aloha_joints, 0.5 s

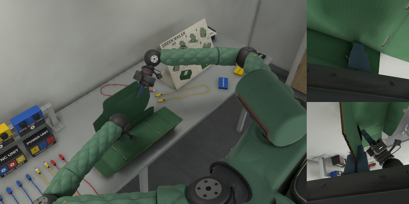R joints 72 45 -74 103 108 -67 -35, 758 -78 193, -11 65 -75, -99 2 16, 3. L joints 74 45 -91 117 59 -67 75, 716 91 46, 31 -22 -93, 6 98 -21, 0. Torso joints 675. Base. Camera -109 674 1296, 50 -50 -71, -71 -70 0
[1.287, 0.784, -1.596, 2.035, 1.027, -1.161, 1.312, 0.00, 1.262, 0.791, -1.289, 1.800, 1.888, -1.167, -0.612, 0.02, 0.675, 0.000, 0.000, 0.000]

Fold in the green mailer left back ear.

[1.366, 0.920, -1.575, 2.214, 1.231, -1.293, 1.301, 0.00, 1.255, 0.791, -1.293, 1.801, 1.882, -1.159, -0.615, 0.00, 0.674, 0.000, 0.000, 0.000]
